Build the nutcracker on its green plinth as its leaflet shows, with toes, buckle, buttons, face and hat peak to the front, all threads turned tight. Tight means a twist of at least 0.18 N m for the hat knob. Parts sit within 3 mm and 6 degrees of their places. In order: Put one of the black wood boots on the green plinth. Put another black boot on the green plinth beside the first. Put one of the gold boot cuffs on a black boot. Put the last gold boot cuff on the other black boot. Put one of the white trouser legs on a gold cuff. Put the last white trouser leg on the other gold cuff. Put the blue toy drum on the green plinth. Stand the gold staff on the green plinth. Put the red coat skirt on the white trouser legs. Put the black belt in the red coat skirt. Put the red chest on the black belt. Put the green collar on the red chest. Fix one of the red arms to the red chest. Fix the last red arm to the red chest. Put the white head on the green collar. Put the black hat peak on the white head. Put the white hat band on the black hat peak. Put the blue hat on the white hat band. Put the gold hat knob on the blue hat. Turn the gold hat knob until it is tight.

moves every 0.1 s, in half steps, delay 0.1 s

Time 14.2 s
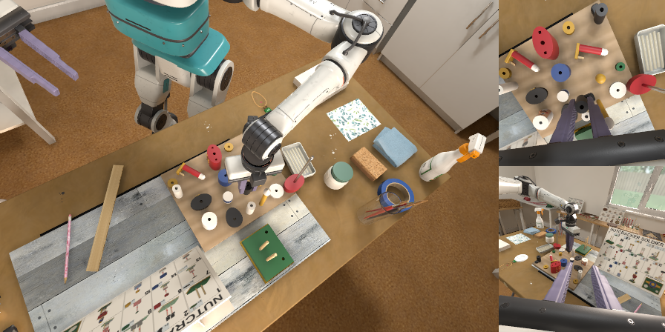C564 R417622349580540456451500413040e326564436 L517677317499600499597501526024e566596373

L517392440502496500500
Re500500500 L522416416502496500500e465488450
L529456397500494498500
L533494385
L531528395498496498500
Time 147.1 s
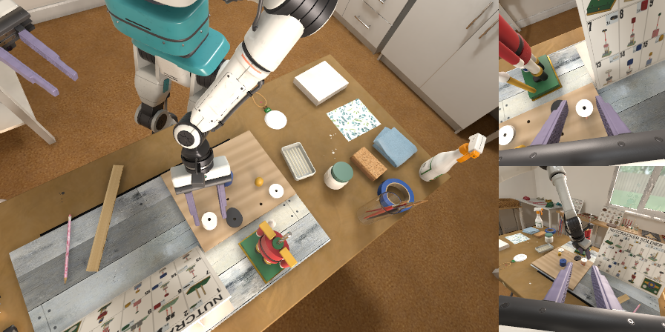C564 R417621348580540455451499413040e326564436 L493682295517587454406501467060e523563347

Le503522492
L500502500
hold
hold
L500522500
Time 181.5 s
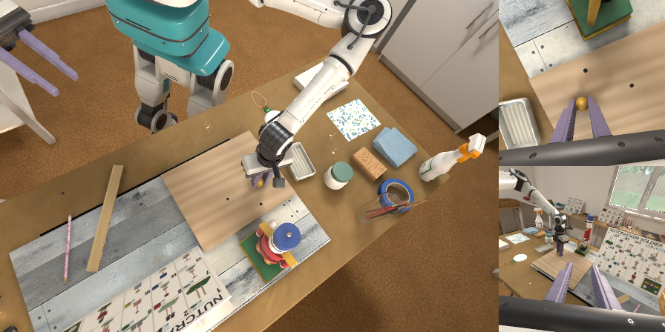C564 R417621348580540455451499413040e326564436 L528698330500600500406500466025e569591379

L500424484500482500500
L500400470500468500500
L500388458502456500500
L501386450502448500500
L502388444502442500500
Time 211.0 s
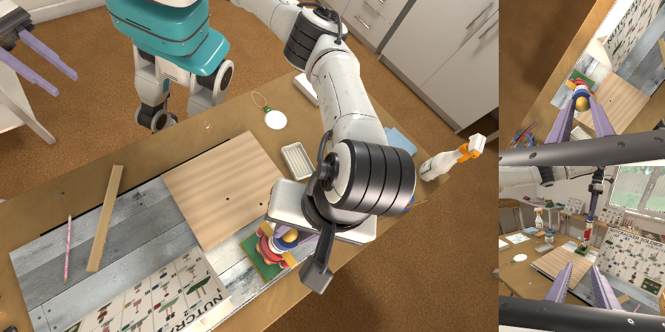C564 R417621348580540455451499413040e326564436 L530623275499600500401499514033e534580346

L500500500500386498500
L500500500500386498500
L500500500500386500500
L500502500500386500500
L500500500500386500500
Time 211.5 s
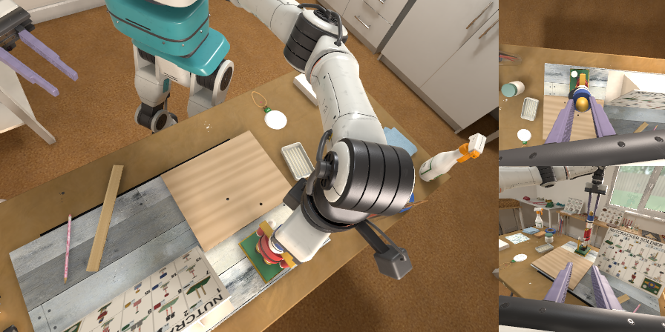C564 R417621348580540455451499413040e326564436 L530624275500600500441500419033e535581346

L500500500500386500500
L500500500500386500500
L500500500500386500500
L500500500500386500500e502496502
L500500500500386500500
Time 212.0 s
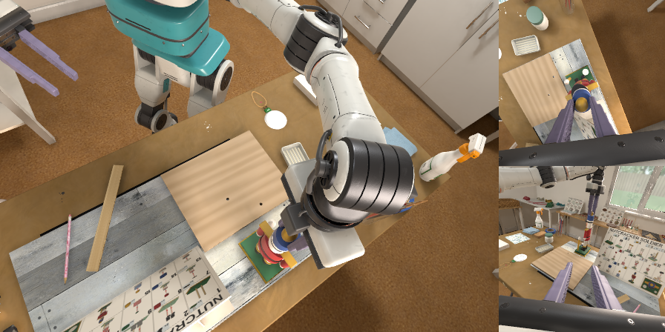C564 R417621348580540455451499413040e326564436 L530624275500600500543500409033e535581346

L500500500500394500500
L500500500500432500500
hold
hold
hold
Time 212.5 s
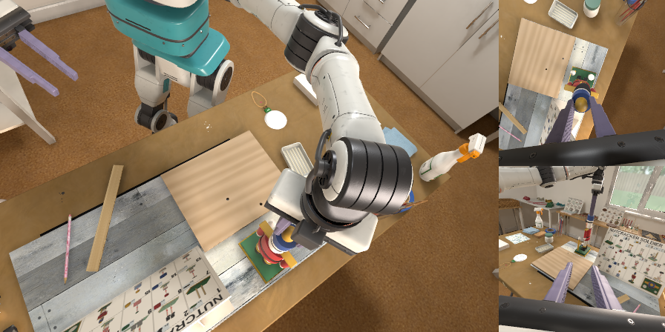C564 R417621348580540455451499413040e326564436 L530624275500600500587500451033e535581346

hold
L498500500500500500494
hold
hold
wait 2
L500500500500500500494
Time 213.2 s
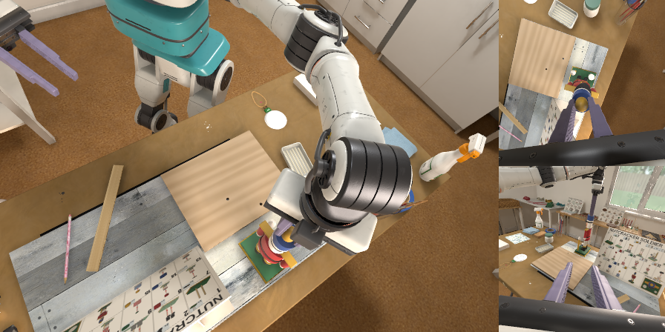C564 R417621348580540455451499413040e326564436 L530624275500600500587500451027e535581346

hold
hold
L500500500500508500500
L500500500500550500494
L502500500500594500500
L502500500500614500500
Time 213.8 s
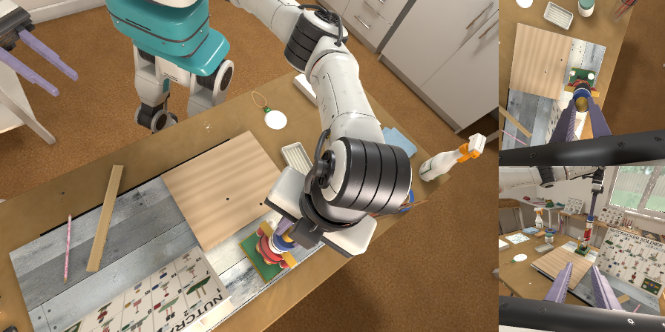C564 R417621348580540455451499413040e326564436 L530624275500600499579500438025e535581346

L500500500500618500500
L500500500500620498500
L500500500500620498500
L500500500500620500500
L500500500500618500500
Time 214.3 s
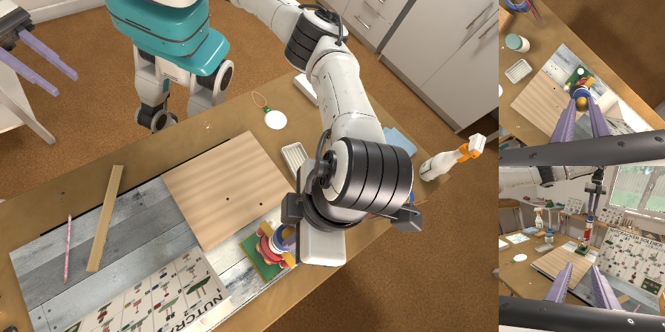C564 R417621348580540455451499413040e326564436 L530624275500600500480500402025e535581346

L500500500500618500500
L500500500500620500500
L500500500500620500500
L500500500500620498500
L500500500500620498500
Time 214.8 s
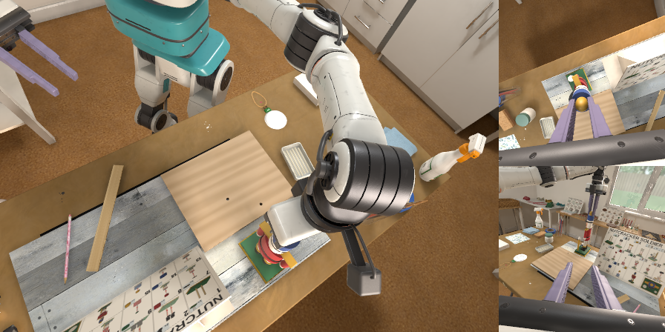C564 R417621348580540455451499413040e326564436 L530624275499600500403499475025e535580346

L502500500500618500500
L502500500500618500500
L502500500500620500500
L500500500500620500500
L500500500500618500500
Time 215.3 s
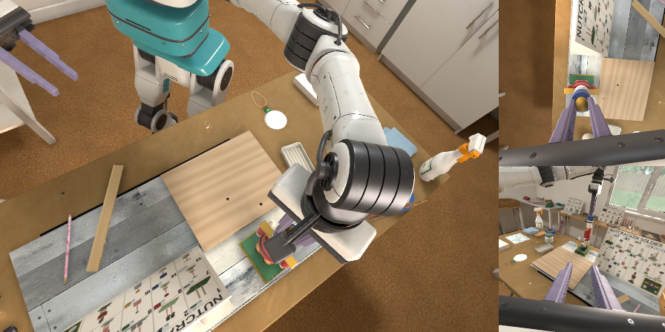C564 R417621348580540455451499413040e326564436 L530624275500600500435499576025e535580346

L500500500500604500500
L500500500500590500500
L500500500500582500500
L500500500500580500500
L500500500500582500500
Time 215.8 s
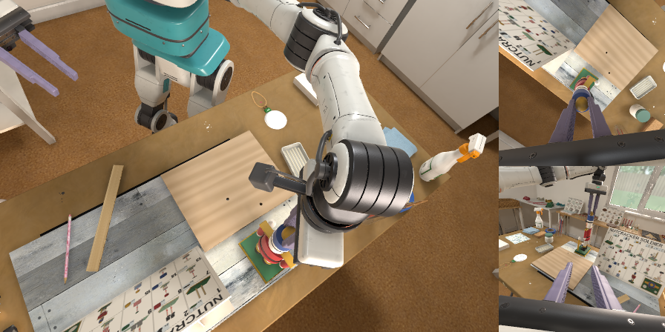C564 R417621348580540455451499413040e326564436 L530624275500600500522500598025e535580346

L500500500500582500500
L500500502500580500500
L500500502500580500500
L500500500500582500500
L500500500500576498500
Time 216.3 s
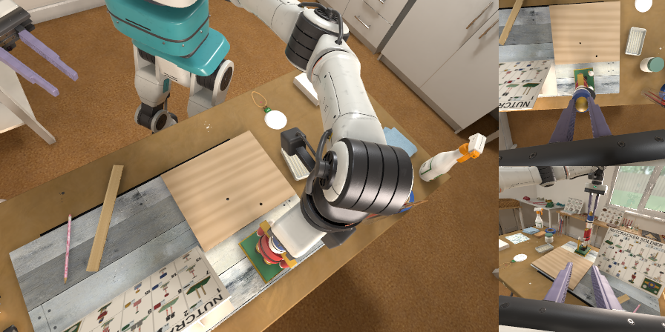C564 R417621348580540455451499413040e326564436 L530624275500600500582500557025e535580346

L500500500500548498500
L500500500500518500500
hold
hold
L500500500500500500515
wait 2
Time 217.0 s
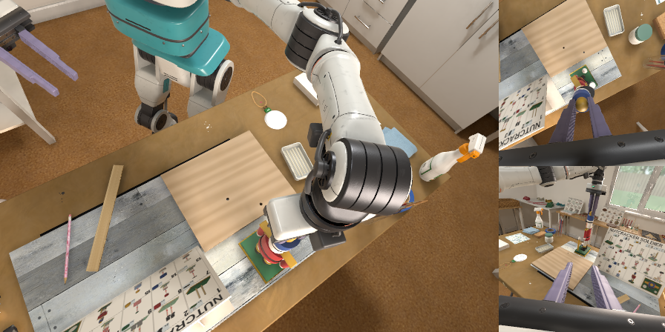C564 R417621348580540455451499413040e326564436 L530624275500600500597500524025e535580346

hold
hold
hold
L500490500
L500472500
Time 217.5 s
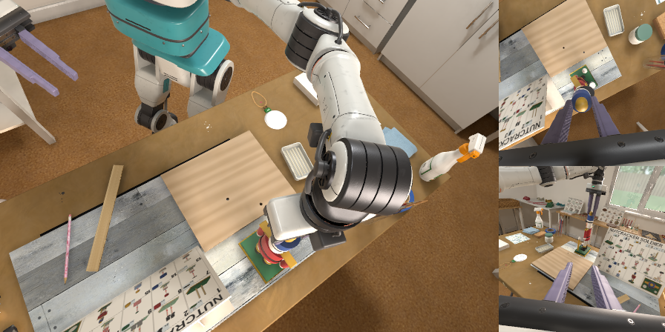C564 R417621348580540455451499413040e326564436 L530624275500600500597500524040e535580346

L497458510498500500500
L492456529496500497500e535486523
L489464549492500497500
L485478562488500498500
L480488570488500498500
